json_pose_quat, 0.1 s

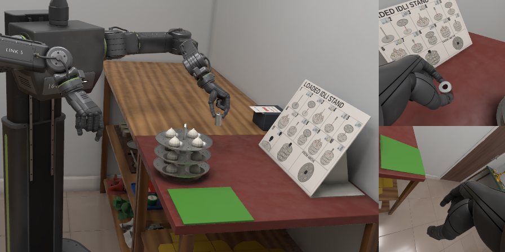R 513 -190 205, 0 -1 -100, 96 27 0, 28, tips 13 11 104, 12 67 105, 5 37 62, -8 34 56, -18 33 50. L 481 364 155, 33 -33 -88, -72 -70 -1, 10, tips 13 -23 104, 13 -54 105, 5 -37 53, -9 -35 47, -18 -35 43. Base. Camera 1566 -931 703, -65 69 -33, 70 71 9
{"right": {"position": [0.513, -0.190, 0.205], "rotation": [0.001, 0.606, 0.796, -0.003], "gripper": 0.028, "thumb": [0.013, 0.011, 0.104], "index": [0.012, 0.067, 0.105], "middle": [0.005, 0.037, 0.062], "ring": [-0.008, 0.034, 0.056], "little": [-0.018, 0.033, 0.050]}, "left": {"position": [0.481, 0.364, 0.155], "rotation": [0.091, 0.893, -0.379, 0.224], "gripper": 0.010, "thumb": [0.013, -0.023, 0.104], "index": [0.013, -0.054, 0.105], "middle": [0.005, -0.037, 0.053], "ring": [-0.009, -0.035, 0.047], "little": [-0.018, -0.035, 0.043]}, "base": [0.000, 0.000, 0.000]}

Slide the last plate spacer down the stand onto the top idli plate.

{"right": {"rotation": [0.001, 0.605, 0.796, -0.002], "gripper": 0.029, "little": [-0.017, 0.033, 0.050]}, "left": {"position": [0.492, 0.297, 0.179], "rotation": [0.112, 0.864, -0.439, 0.218], "gripper": 0.000, "thumb": [0.014, -0.034, 0.101], "index": [0.015, -0.043, 0.102]}}
